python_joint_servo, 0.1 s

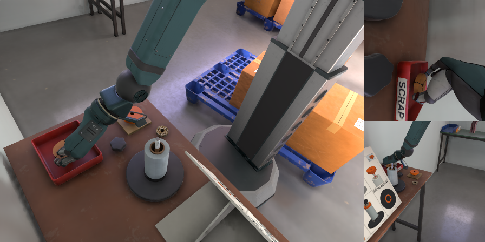R joints 2 97 55 -26 -56, 767 -46 833, 44 -52 -74, 77 63 2, 33, tips 15 13 124, 16 79 125, 6 45 63. Torso joints 881. Camera 749 328 1329, -43 -49 -76, -83 55 12
arm.servo_j([0.038, 1.686, 0.954, -0.454, -0.976])
arm.gripper.move(0.033)
arm.move_thumb(0.015, 0.013, 0.124)
arm.move_index(0.016, 0.079, 0.125)
arm.move_middle(0.006, 0.045, 0.063)
torso.move(0.881)

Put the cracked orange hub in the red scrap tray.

arm.servo_j([0.038, 1.699, 0.944, -0.458, -0.976])
arm.gripper.move(0.018)
arm.move_thumb(0.016, 0.033, 0.122)
arm.move_index(0.017, 0.058, 0.121)
